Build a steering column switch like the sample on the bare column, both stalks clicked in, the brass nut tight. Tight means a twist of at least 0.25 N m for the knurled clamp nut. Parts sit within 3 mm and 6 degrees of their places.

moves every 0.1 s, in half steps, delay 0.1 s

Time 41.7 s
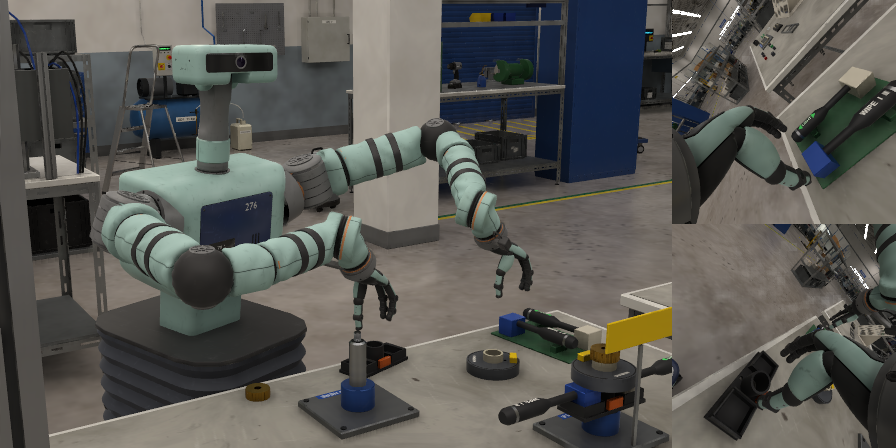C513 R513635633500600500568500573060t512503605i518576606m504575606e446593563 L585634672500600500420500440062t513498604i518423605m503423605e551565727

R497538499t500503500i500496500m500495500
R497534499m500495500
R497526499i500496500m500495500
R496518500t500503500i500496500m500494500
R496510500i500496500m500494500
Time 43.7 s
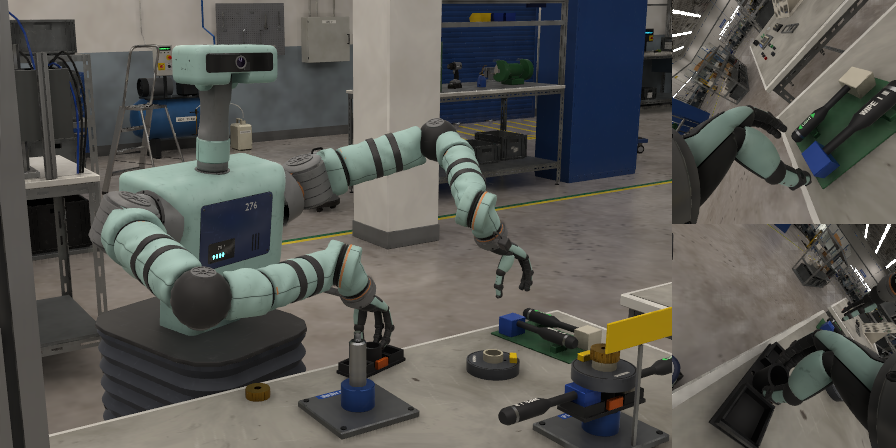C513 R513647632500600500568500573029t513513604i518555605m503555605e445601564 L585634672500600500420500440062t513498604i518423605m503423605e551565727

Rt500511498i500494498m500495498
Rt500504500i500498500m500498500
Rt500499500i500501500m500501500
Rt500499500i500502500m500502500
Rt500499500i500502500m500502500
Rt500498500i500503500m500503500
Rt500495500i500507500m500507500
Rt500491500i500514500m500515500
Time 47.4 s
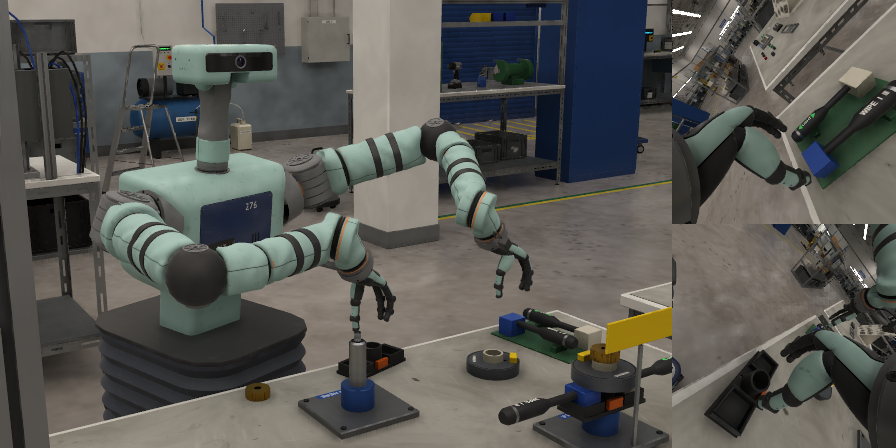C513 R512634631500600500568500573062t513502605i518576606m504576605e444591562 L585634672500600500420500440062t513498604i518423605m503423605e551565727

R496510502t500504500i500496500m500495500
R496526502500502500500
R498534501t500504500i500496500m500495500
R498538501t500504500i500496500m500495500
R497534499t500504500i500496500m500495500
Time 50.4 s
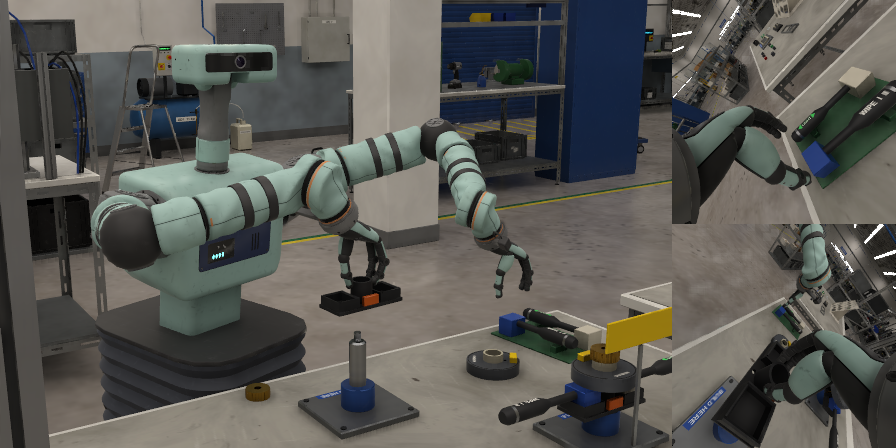C513 R507605595500600501582499557028t513516604i518557605m503558605e424574553 L585634672500600500420500440062t513498604i518423605m503423605e551565727

R490524453500508500500
R495518478500504500500
hold
hold
hold
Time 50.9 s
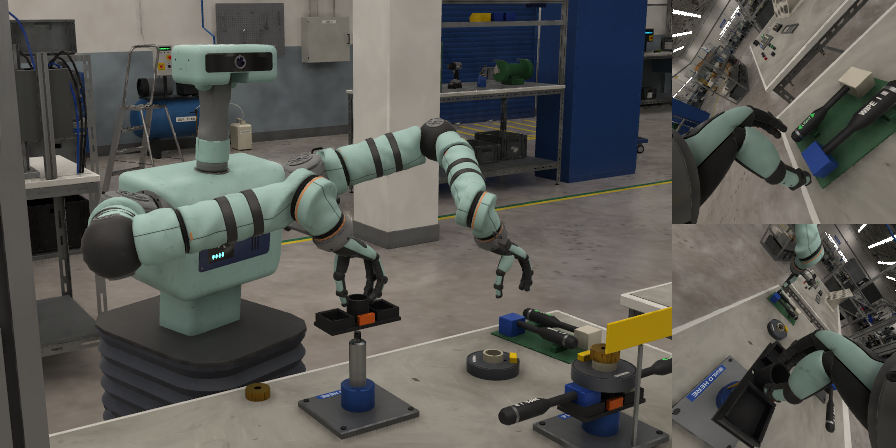C513 R505609586500600501585500553028t513516604i518557605m503558605e418577552 L585634672500600500420500440062t513498604i518423605m503423605e551565727

hold
hold
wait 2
R498498496497500499500
R497502490
R496508493
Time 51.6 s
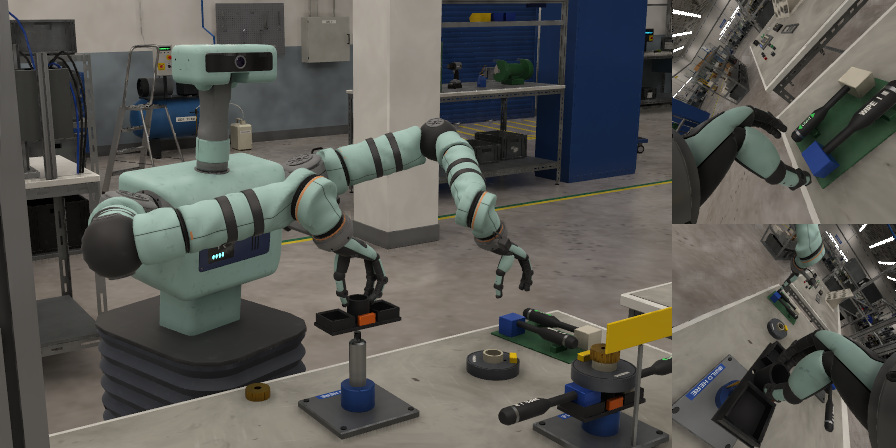C513 R505609585500600499585500553028t513516604i518557605m503558605e418577552 L585634672500600500420500440062t513498604i518423605m503423605e551565727

R496516497
R496522502
R496526502
R498528501
R498530501
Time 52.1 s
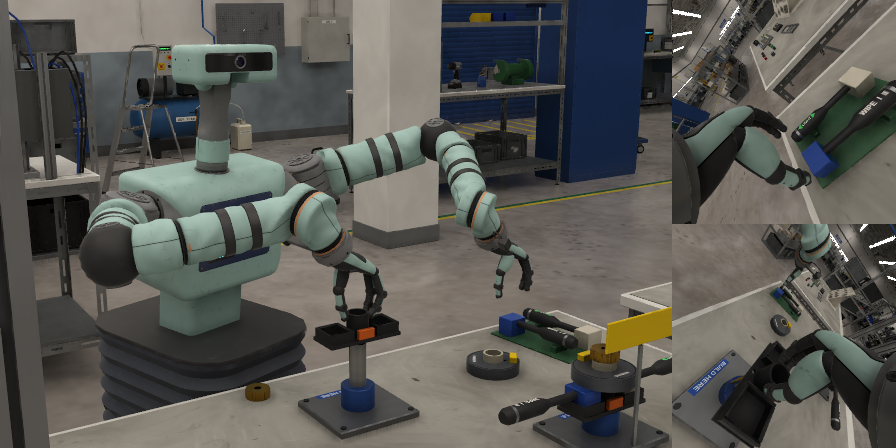C513 R505615585500600499585500553028t513516604i518557605m503558605e417580551 L585634672500600500420500440062t513498604i518423605m503423605e551565727

R498530501
R497530499
R497534499
R496538502
R496540502
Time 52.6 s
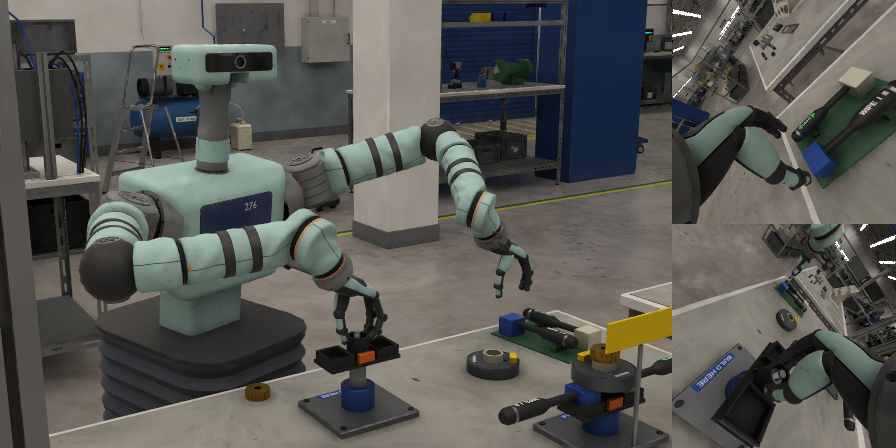C513 R505625584500600499585500553028t513516604i518557605m503558605e416585551 L585633672500600500420500440062t513498604i518423605m503423605e551565727

R498538501
R498528501
R498518501499502498500
R498510501
R498504501500500500500
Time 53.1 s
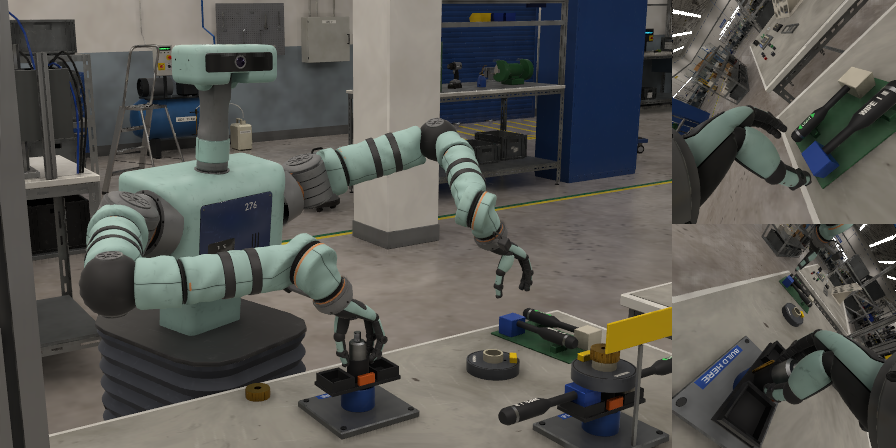C513 R505634585501600499585500552028t513516604i518557605m503558605e416591551 L585634672500600500420500440062t513498604i518423605m503423605e551565727

Rt500514498i500491498
hold
Rt500514497m501495498
hold
Rt500511498i499494498m501496499 L498500501t500496500i500504500m500503500
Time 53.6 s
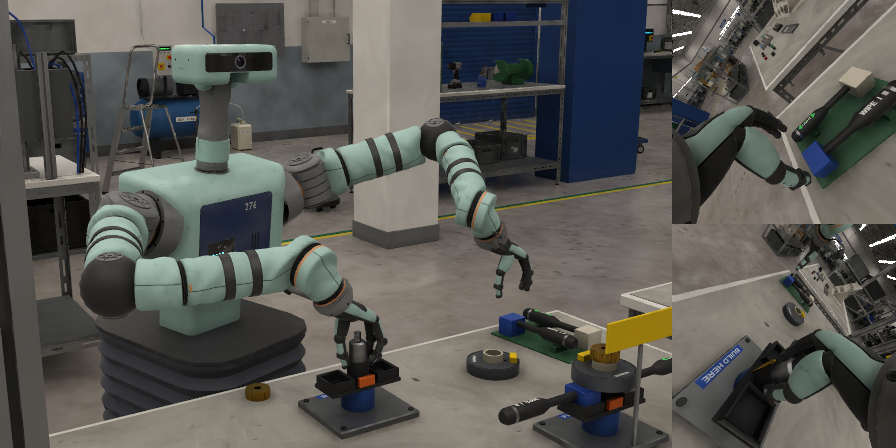C513 R505634585500600499585500552029t513516605i518557605m503558605e416591551 L585634672500600500420500440062t513498604i518423605m503423605e551565727

Rt500504500i500498500m500499500 L497512495t500493500i500506500m500505500
Rt500499500i500501500m499500500 L499526489i500506500m500505500
Rt500499500i500501500m499501500 L499538489t500494500i500506500m500505500
Rt500498500i500502500m500502500 L498544492500502500500t500495500i500505500m500505500
Rt500498500i500502500m500503500 L499538498t500495500i500505500m500505500
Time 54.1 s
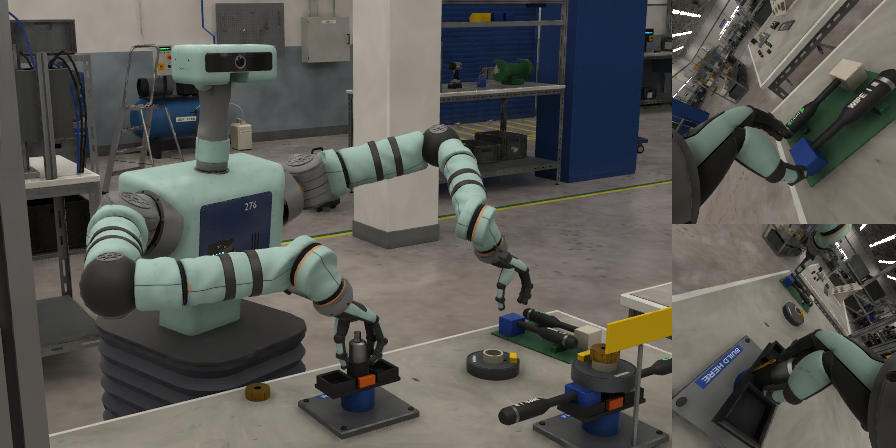C513 R505634585501600499585500552032t513514605i518559605m503559605e416591551 L585641670500600500420500441048t513491604i518431605m504429605e553568724

R496492502t500495500i500507500m500506500 L498530501t500496500i500505500m500505500
R496462502t500491500i500512500m500511500 L498520501t500496500i500505500m500505500
R496428500t500489500i500515500m500514500 L498510501t500496500i500500501m500505500
R486406499t500493500 L496502502t500496500i500499500m500505500
R466398496503500501500 Lt500492499i500506499m500502499
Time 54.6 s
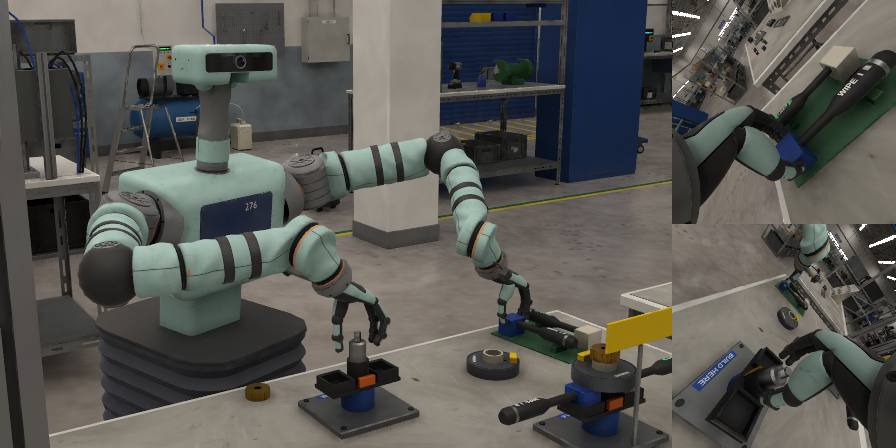C513 R505624584501600499585500552056t512504605i518573606m503573605e416587551 L585648670500600500419500441038t513486604i518435606m504436605e554572722

R430418488 Lt501482496i500513497m500506498
R397446483 Lt502474493i500518496m500509497
R381464478
R377474478 Lt502474493i499517496m500510498
R375480479 Lt502474492
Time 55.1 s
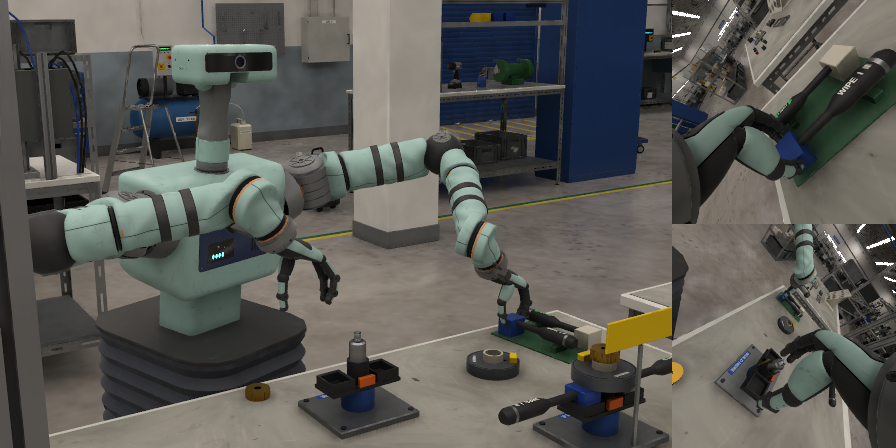C513 R481607580501600500585499552061t512502605i518576606m503576605e395575551 L585648670500600500419500441034t513484604i518437605m504436605e554572722

R377484478
R377490478
R382494480
R403500484
R428506489e453468560
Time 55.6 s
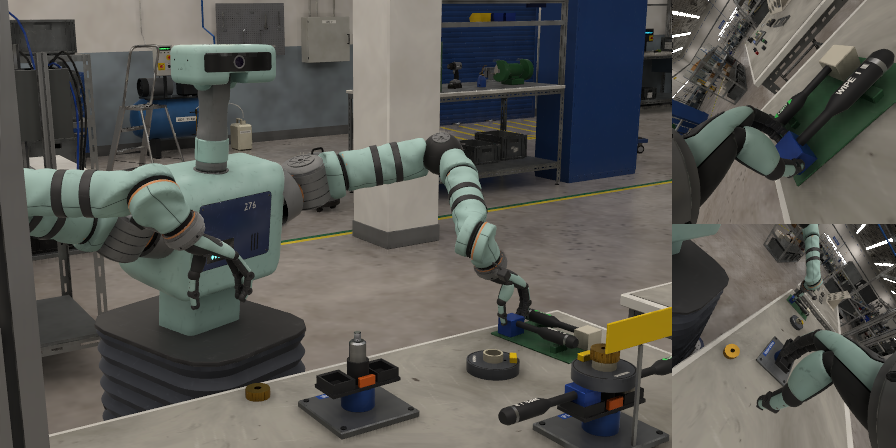C513 R448604574501600500585499552061t512502605i518576606m503576605e360561569 L585648670500600500419500441034t513483604i517437605m503436605e554572722

R461506491
R487500498
hold
hold
L494472497500502500500
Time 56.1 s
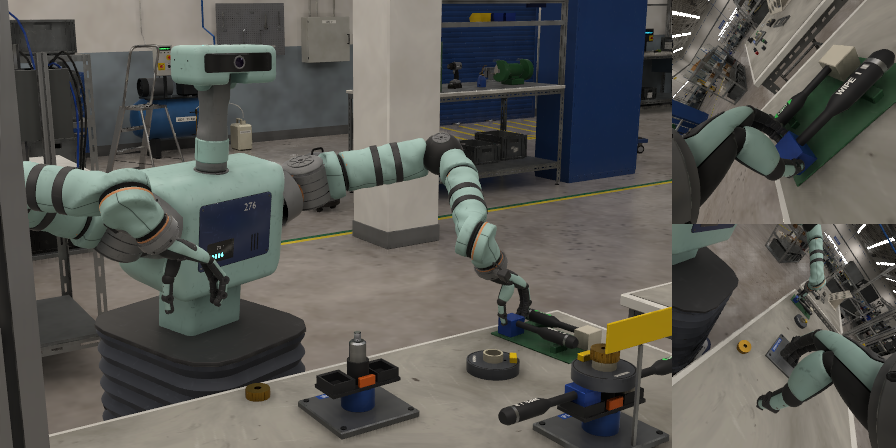C513 R441605572500600500585500552061t512502605i518576606m503576605e353557577 L585648670500600500419500441034t513483604i517437605m503436605e554572722

L484446488500506500500
R496498502 L464428467497518499500
L444416446499528498500
L433416434500534500500
L428422430501536502500
